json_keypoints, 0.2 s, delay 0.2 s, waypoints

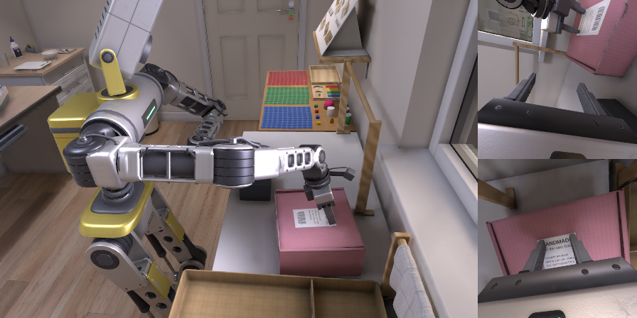R 589 -46 118, 32 1 -95, 4 -100 0, 47. L 397 97 208, 97 -2 -24, -24 1 -97, 81. Base. Camera 418 -803 810, -9 83 -55, 100 6 -6
{"right": {"points": [551.5, -47.7, 232.0, 588.1, -12.9, 118.1, 590.6, -79.8, 118.2]}, "left": {"points": [280.5, 98.8, 236.8, 385.1, 97.1, 159.3, 409.0, 96.2, 257.2]}, "base": [0.0, 0.0, 0.000]}

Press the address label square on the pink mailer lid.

{"right": {"points": [534.8, -48.9, 226.4, 570.3, -14.0, 112.2, 572.5, -80.9, 112.1]}, "left": {"points": [280.4, 98.4, 236.6, 385.5, 96.6, 159.8, 408.8, 96.2, 257.9]}, "base": [0.2, 0.0, 0.000]}
